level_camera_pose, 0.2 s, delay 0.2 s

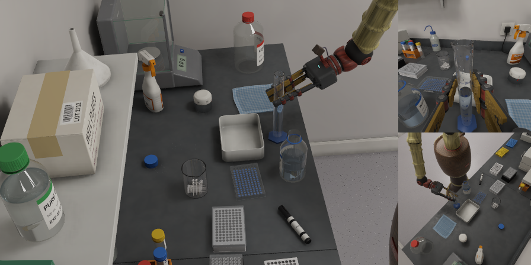R 154 967 1227, -90 34 -28, -29 0 96, 30. Camera 1132, -5 66 75, 100 8 0
R539742557410534472471500596030

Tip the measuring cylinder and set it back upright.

R539734556410533473471498596024
